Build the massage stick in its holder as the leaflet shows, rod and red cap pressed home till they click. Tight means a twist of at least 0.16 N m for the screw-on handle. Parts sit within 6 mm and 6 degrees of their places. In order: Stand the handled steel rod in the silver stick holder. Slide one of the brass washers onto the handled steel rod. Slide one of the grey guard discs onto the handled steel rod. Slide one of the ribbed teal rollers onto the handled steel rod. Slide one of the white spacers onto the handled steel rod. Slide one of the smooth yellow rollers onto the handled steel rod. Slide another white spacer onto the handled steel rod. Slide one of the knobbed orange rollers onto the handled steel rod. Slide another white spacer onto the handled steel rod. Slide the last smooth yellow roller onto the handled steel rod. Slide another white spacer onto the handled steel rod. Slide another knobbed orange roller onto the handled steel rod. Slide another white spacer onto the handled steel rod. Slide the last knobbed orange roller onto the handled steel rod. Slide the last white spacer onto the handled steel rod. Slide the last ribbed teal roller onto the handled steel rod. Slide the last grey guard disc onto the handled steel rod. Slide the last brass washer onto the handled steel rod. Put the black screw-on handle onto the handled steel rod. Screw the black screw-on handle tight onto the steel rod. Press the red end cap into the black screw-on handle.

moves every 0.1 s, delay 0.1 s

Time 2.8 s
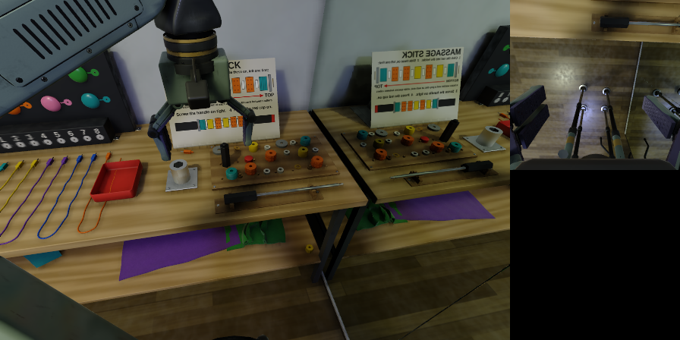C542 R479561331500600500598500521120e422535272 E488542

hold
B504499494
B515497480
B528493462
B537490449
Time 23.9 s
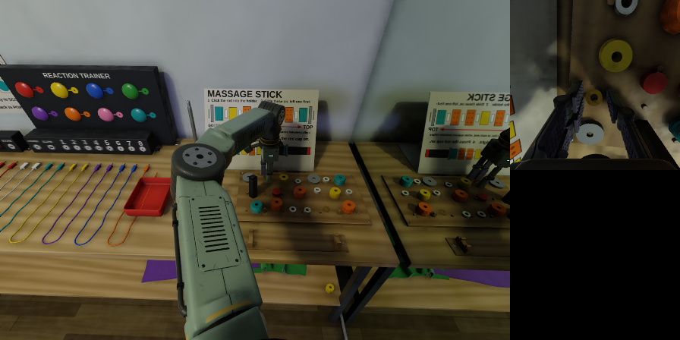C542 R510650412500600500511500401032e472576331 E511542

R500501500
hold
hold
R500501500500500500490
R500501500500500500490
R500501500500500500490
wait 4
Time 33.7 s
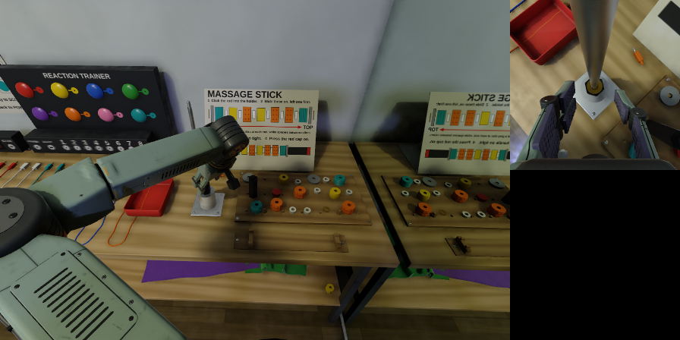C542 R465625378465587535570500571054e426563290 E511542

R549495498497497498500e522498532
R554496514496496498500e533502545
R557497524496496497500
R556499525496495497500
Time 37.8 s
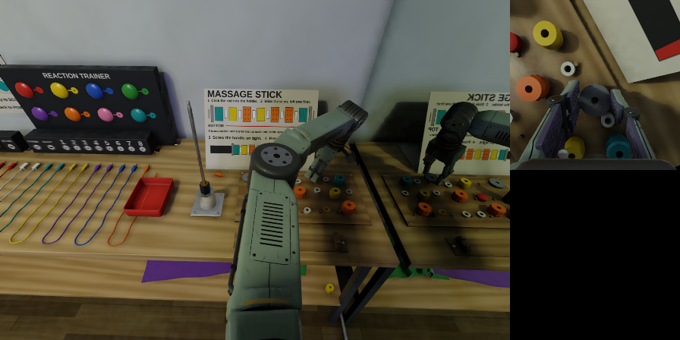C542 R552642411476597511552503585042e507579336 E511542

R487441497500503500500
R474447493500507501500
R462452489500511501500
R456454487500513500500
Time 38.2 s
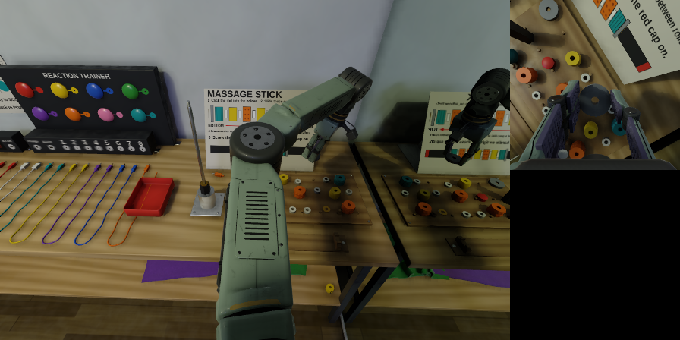C542 R544618409476596514558503581042e499568336 E511542

R454457487500513500500
R452456487500513500500
R452456486499513501500
R453457486500513501500
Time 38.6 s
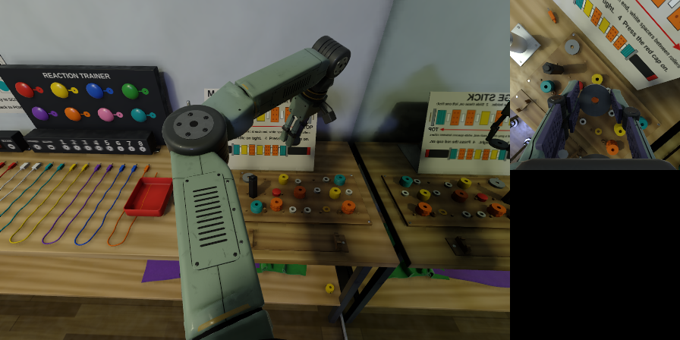C542 R525599403480596519573501568042e476557329 E511542

R452456486500513500500
R451456487500513500500
R453457487500513501500e468486475
R453456487500513501500e471489475
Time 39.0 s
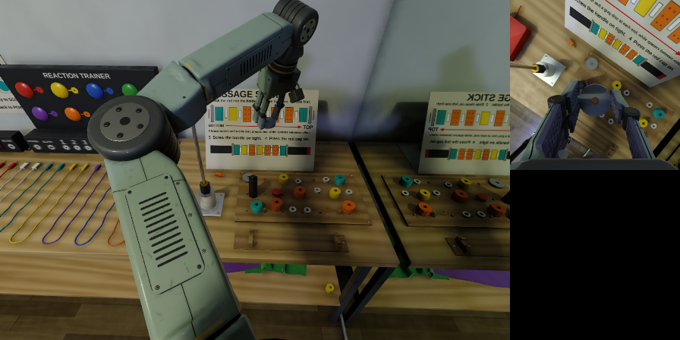C542 R504580397483596524585501553042e459548319 E511542

R453457486500514501500e474488474
R452457487500514500500
R455464487500512500500
R455474488501509501500
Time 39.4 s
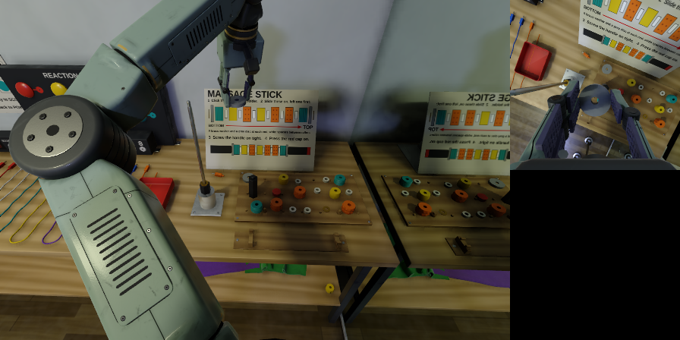C542 R484562391488595528594501535042e448543307 E511542

R458485488501506501500
R460492488500505500500
R464496489500505500500
R469497491500504500500
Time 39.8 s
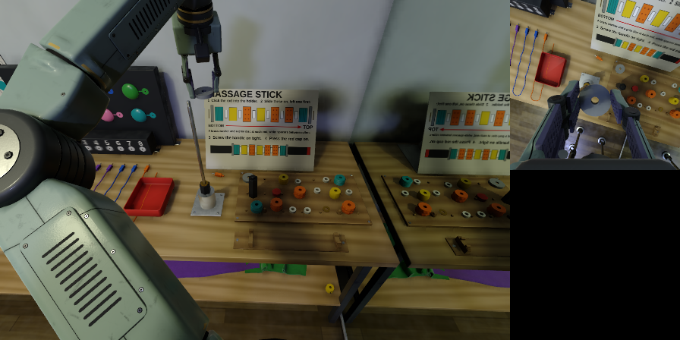C542 R467555386491595530597501525042e439542298 E511542

R479498494
R490500498
R498500500
hold
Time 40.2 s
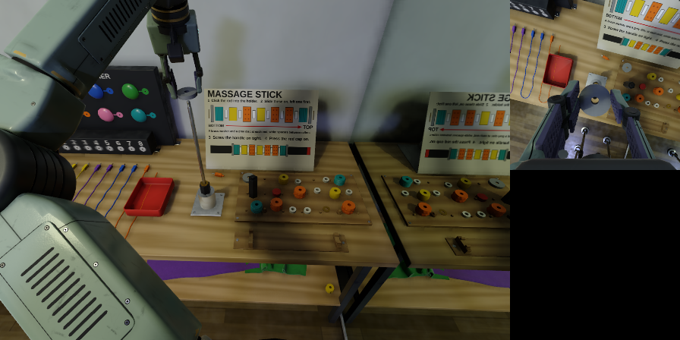C542 R459555383492595530597501522042e435543293 E511542

hold
R500507500
R500514500
R500517500
R500517500501501500500
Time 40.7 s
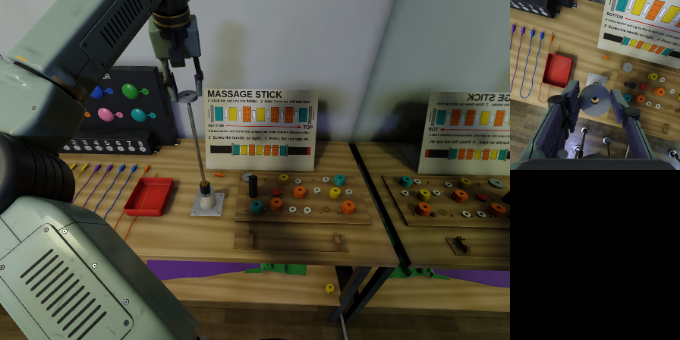C542 R459558383491595530597502523042e434544293 E511542

R500523499504501501500
R500528499507500501500
R500533499510500502500
R500535499511500502500
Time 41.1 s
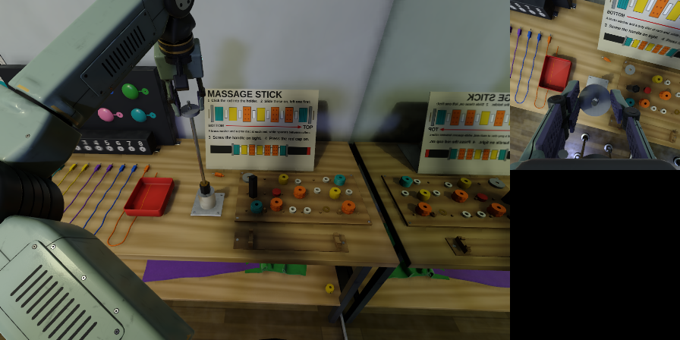C542 R459567383490593535597502522042e429550289 E511542

R501538499509500502500
R501540499505500501500e488528490
R500542499503501500500
R500543500
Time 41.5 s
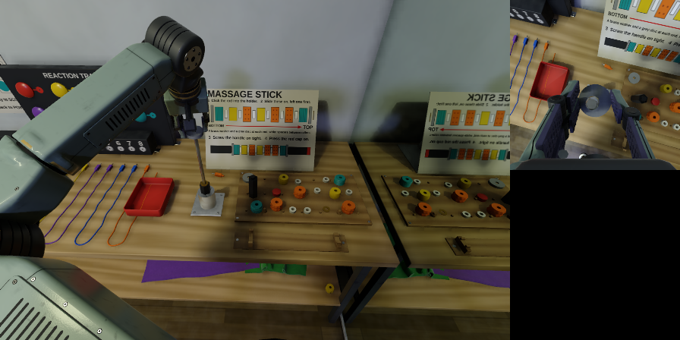C542 R459583383487588547597502523042e422562282 E511542

R500542500500500500500
R500543500
R500543500
R500543499
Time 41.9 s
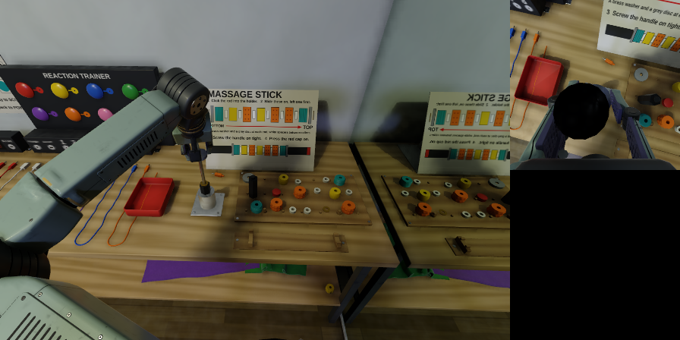C542 R459602383488587548598502522042e420572280 E511542

R500541500e498523497
R500539500
R500530500
R500520499
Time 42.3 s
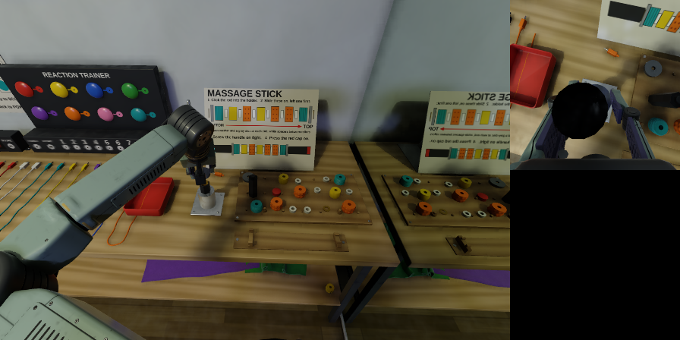C542 R459619383488587548598502522042e419580278 E511542

R500509499
R500503500
hold
hold
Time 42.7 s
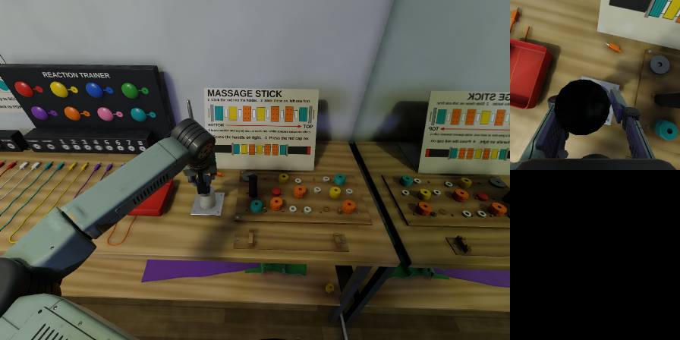C542 R459625383488587548598502522042e419583278 E511542

R500500500500500500510
hold
hold
hold
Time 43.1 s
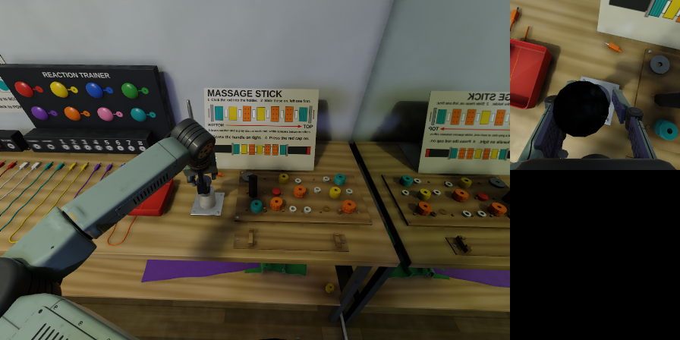C542 R459625383488587548598502522051e419583278 E511542

R501499497
R504496484
R510494470500499500500e494500483
R522497468500494500500e497501492
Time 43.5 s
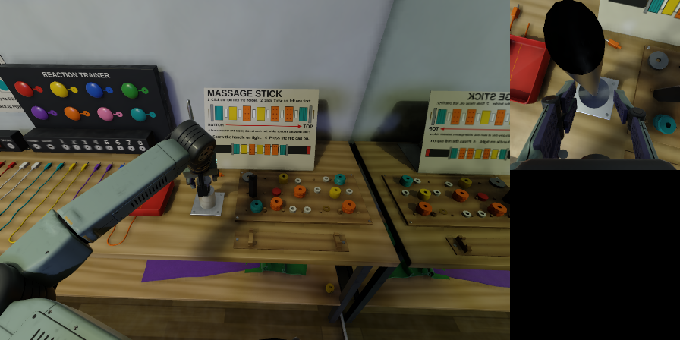C542 R461624378488587548597502522052e418583276 E511542

R534503477500488500500e504500513
R548512492499483500500e517499543
R556518504499478499500e530504563
R558520510500474499500
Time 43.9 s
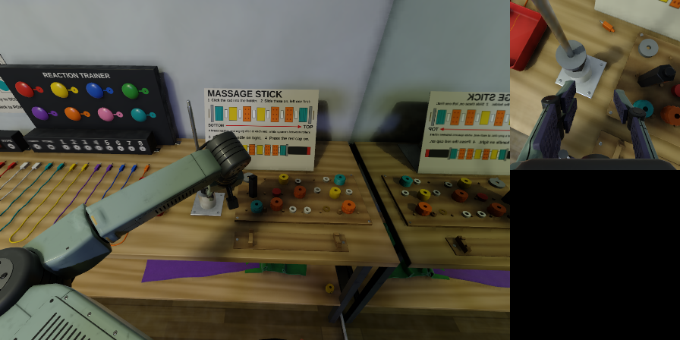C542 R477627371479587544591501541052e420583282 E511542

R556522509500473499500e546494566
R545525507500481500500e540495549
R530524505501490500500e527497529
R517517503e514498514
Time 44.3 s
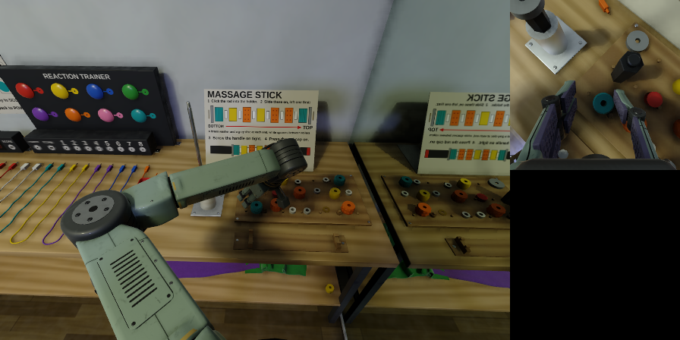C542 R498638375466587536574501568052e437583308 E511542

hold
hold
hold
R500507500500500500494
